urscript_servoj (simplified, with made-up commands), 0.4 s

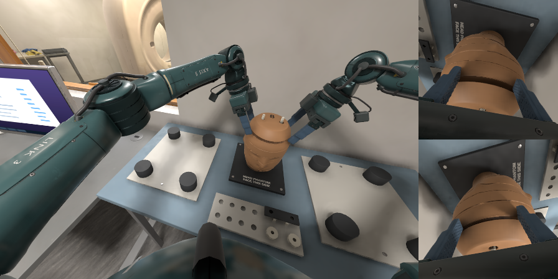R joints 120 63 -114 99 -61 72 -40, 478 -266 190, 13 39 -91, -95 32 0, 85. L joints 97 -8 -84 44 -68 84 -56, 521 -140 190, -14 -40 -90, 95 -32 0, 82. Torso joints 330. Base. Head 0 40. Camera 114 0 459, 76 0 -64, 0 -100 0
right: servoj([2.0931, 1.0983, -1.9845, 1.7340, -1.0722, 1.2601, -0.6945])
right: rq_move(57)
left: servoj([1.6895, -0.1397, -1.4715, 0.7663, -1.1838, 1.4652, -0.9772])
left: rq_move(65)
set_torso([0.330])
set_base([0.000, 0.000, 0.0000])
set_head([0.0009, 0.7007])

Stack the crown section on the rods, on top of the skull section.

right: servoj([2.1164, 1.1198, -1.9698, 1.7289, -1.0672, 1.3062, -0.7026])
right: rq_move(53)
left: servoj([1.7096, -0.1214, -1.4604, 0.7613, -1.1739, 1.4929, -0.9887])
left: rq_move(52)
set_base([0.000, 0.000, -0.0003])
